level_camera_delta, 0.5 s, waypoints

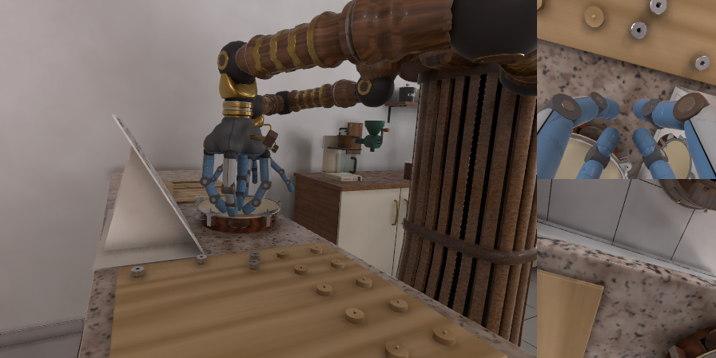R -55 212 1061, 0 100 -4, -7 -4 -100, 195, tips 0 -137 159, 138 0 162, 0 139 161, -138 0 162. L -63 160 642, -1 100 0, -12 0 -99, 28, tips 0 24 179, 24 0 179, 0 -24 179, -24 0 179. Base. Camera 1121, 1 16 99, 100 -3 0

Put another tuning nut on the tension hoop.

R500503501504500499500t500499500i500500500m500492505r499500500 L540520429500428499500t500500500i500500500m500500501r500500500 B500500500
